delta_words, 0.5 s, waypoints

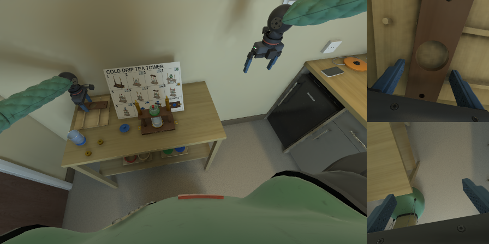R 351 467 608, 0 100 0, 98 0 19, 110. L -614 773 633, 0 100 0, 11 0 -99, 74. Base. Camera 806, 0 84 55, 100 0 0

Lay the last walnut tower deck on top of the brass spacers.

R right 0 tipaway 0 L right 0 tipaway 0 close 27 B500500500
